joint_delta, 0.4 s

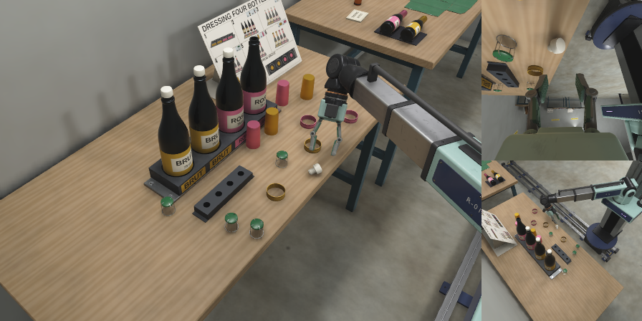R joints 32 86 133 130 25 -113 45, 623 -249 100, -18 56 -81, -95 -31 0, 50. Torso joints 589. Camera 263 581 911, 44 -56 -70, -78 -62 0

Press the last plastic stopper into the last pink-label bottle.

R556473496496620524619500
